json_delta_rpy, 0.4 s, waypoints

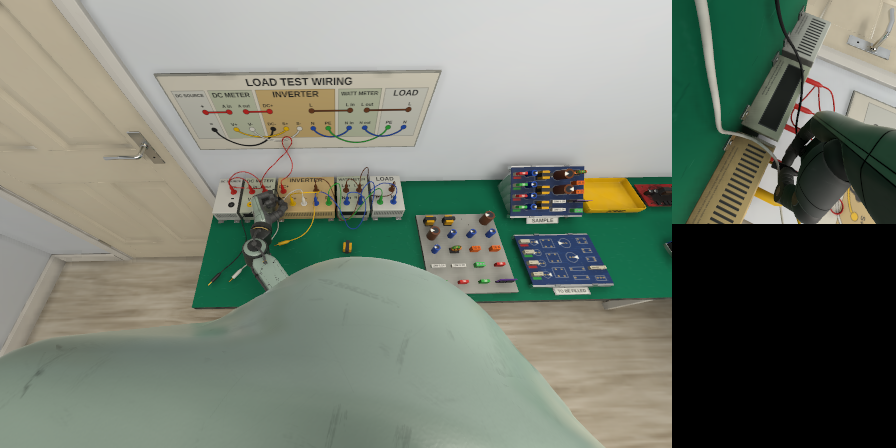R 563 347 81, 88 -38 -28, 40 92 1, 0, tips 21 48 128, 24 70 131, 8 54 75, -14 52 67. Base. Head 15 61. Camera 91 16 884, 46 12 -88, 26 -97 0

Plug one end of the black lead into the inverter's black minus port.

{"arm": {"position": {"x": -1.7, "y": -4.5, "z": -16.0}, "rotation": {"roll": -0.7, "pitch": 0.4, "yaw": 0.0}, "thumb": {"thumb_x": 5.1, "thumb_y": 24.3, "thumb_z": -16.8}, "index": {"index_x": 5.4, "index_y": -25.3, "index_z": -17.1}, "middle": {"middle_x": 0.0, "middle_y": 0.0, "middle_z": 0.1}, "ring": {"ring_x": 0.0, "ring_y": 0.0, "ring_z": 0.1}}, "base": {"forward": -0.1, "left": 0.0, "turn_left": 0.0}, "head": {"pan": 0.1, "tilt": 0.0}}
